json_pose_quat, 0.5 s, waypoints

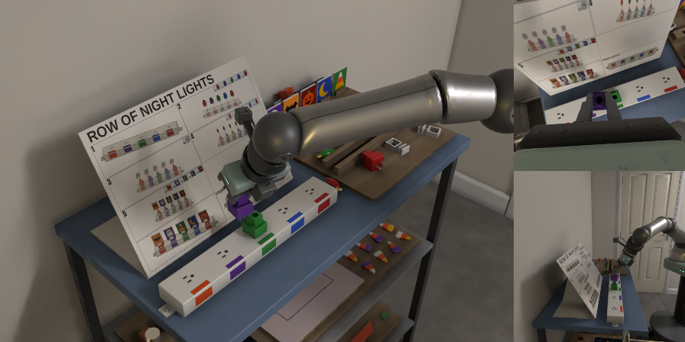R 780 227 1012, 40 -32 -86, -65 -76 -2, 21. Base. Camera 493 1015 1703, 24 -76 -61, -95 -30 0
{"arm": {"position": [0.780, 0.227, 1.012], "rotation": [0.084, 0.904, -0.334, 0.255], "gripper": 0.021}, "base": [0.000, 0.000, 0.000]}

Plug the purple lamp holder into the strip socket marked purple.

{"arm": {"position": [0.797, 0.272, 0.967], "rotation": [0.069, 0.928, -0.217, 0.296], "gripper": 0.012}}
